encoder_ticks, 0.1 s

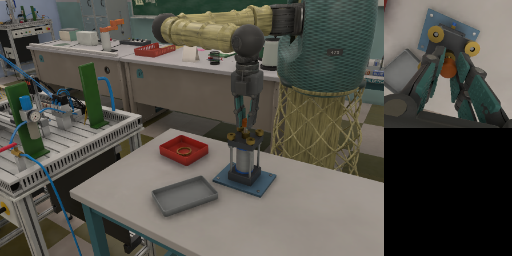R joints 93 60 89 107 -88 -91 65, 712 -324 213, 0 0 -100, 30 96 0, 20. Torso joints 668. Base. Camera 1600 -281 607, -88 -21 -43, -21 98 -5
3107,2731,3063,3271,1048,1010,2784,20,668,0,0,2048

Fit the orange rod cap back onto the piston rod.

3097,2730,3054,3267,1041,1025,2781,10,667,0,0,2048
